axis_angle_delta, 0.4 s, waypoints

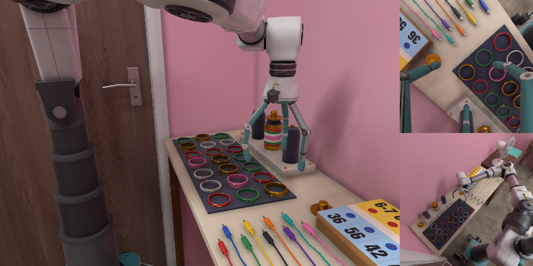R 522 -256 114, -1 0 -100, -31 95 0, 134, tips 0 -73 200, 64 37 200, -64 37 200. Base. Camera 170 -869 416, 23 92 -32, 97 -25 -4

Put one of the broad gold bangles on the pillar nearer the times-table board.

position: 0.6 1.2 -6.2; rotation: 0.04 -0.19 -0.98 2.9; gripper: 10.0; thumb: 0.0 1.9 0.0; index: -1.6 -0.9 0.0; middle: 1.6 -0.9 0.0
base: 0.0 0.0 0.0
